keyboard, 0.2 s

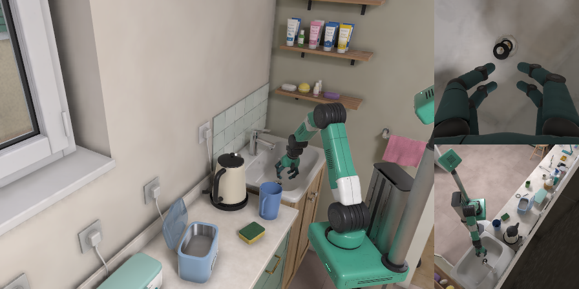R 378 994 1545, -9 95 31, 99 6 9, 35, tips 18 -26 147, 18 26 147, -18 26 147, -18 -25 146. Camera 1099, 1 47 88, 100 -2 0

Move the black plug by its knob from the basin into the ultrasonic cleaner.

> a7 f17 w8
